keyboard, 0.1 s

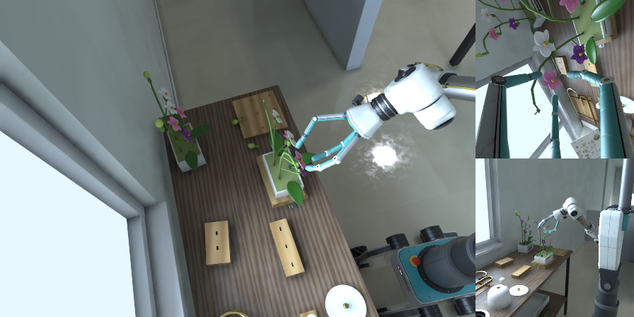R 111 741 388, -73 66 -19, 58 44 -69, 62, tips 0 -37 199, 32 18 199, -32 19 200. Base. Camera 1079, -9 88 47, 99 10 0

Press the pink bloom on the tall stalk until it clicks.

> a2 r3 s1 i6 q5 l1 x22 thumb 0 3 0 index -3 -2 0 middle 3 -2 0
